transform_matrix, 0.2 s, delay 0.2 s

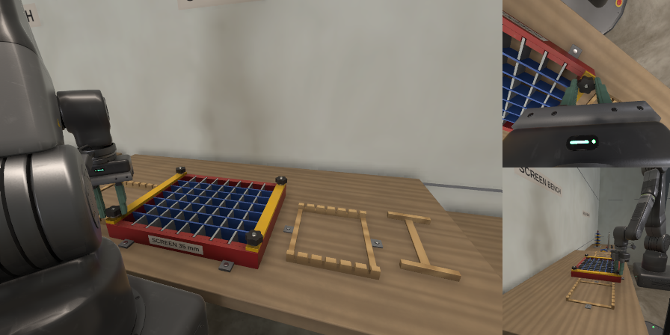R 290 175 65, 0 0 -100, -63 78 0, 32. Base. Camera -61 -279 345, 88 30 -36, 31 -95 -2
matrix: -0.776 -0.630 0.000 0.290 -0.630 0.776 -0.003 0.175 0.002 -0.002 -1.000 0.065; gripper: 0.032
base: 0.000 0.000 0.000

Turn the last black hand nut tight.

matrix: -0.852 -0.523 -0.001 0.291 -0.523 0.852 -0.003 0.175 0.002 -0.002 -1.000 0.066; gripper: 0.000
